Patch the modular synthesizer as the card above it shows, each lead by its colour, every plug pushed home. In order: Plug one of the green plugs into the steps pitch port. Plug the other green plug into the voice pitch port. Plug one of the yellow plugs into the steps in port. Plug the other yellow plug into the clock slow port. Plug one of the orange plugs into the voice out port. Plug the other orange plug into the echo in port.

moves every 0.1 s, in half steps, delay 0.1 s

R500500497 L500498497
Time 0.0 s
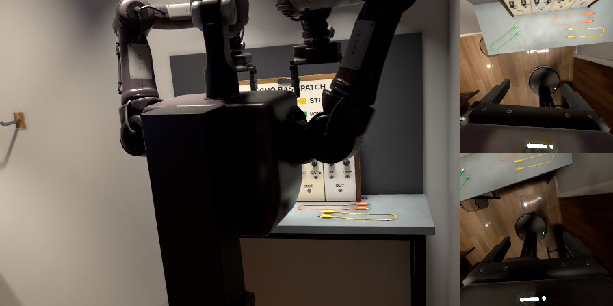C514 R549550562500600500590500456110e572490489 L496555617500600500590500456110e437491568

R500496497 L500494497
R500484497e499486504 L500486497e503488502
R500470497e502470504 L500472497e502472504
R497460498e499460504 L497460498e503462502
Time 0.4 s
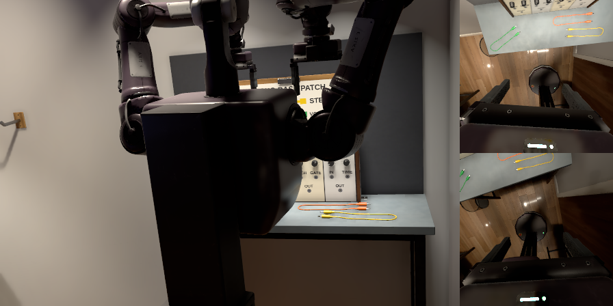C514 R549548562500600500590500456110e572489489 L496553617500600500590500456110e437490567

R497452498e492456504 L497450498e510458497
R500448497e490456503 L500448497e512458497
R500454497e495458504 L500454497e507460500
R500460497e499460504 L500460497e505462504
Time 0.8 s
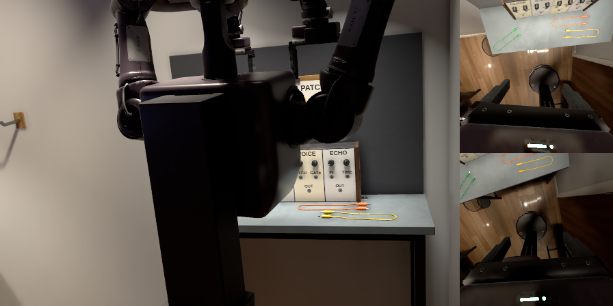C514 R549537562500600500590500456110e570480488 L496542617500600500590500456110e438481566

R498460499e501460506 L500460497e505462504
R498460499e501460506 L498460499e503460502
R500458497e499460504 L498458499e503460502
R500458497e500458503 L498456496e505460504
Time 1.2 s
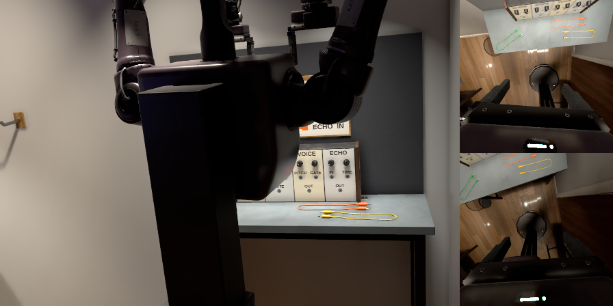C514 R549528562500600500590500456110e570470489 L496533618500600500590500456110e438472566

R498460496e502460504 L499458494e504460505
R498460496e501460506 L500460497e505460504
R500460497e501460506 L498462499e505462504
R500468497e506464505 L498468499e500464507
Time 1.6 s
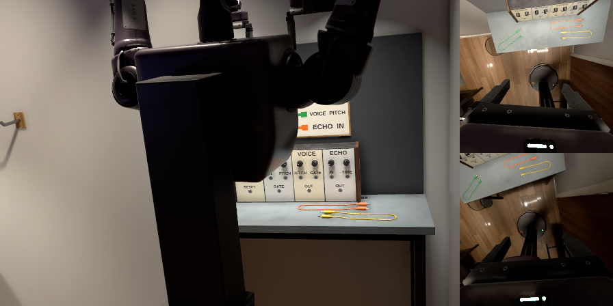C514 R549519562500600500590500456110e570461489 L496524617500600500590500456110e438462567

R500480497e511474505 L500480497e496474509
hold
hold
hold
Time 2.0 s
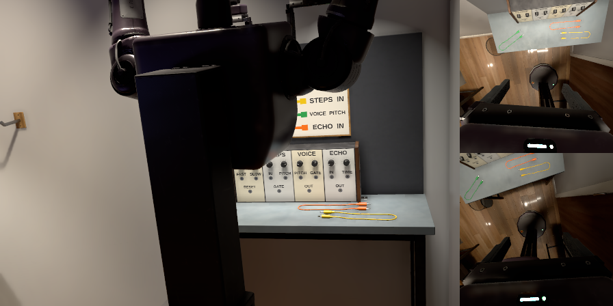C514 R549516562500600500590500456110e572456489 L496520618500600500590500456110e437457568

hold
hold
B501504502
B504513505
B507524509
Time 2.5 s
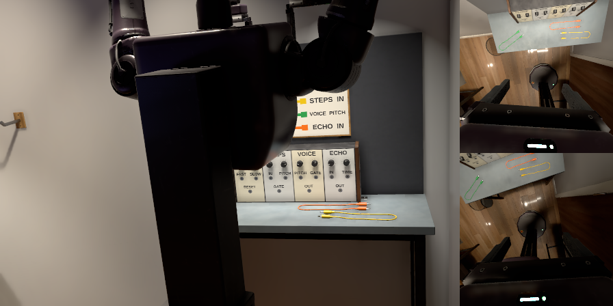C514 R549516562500600500590500456110e572456489 L496520618500600500590500456110e436457568

B510534514
B513542518
B515549520
B516554522
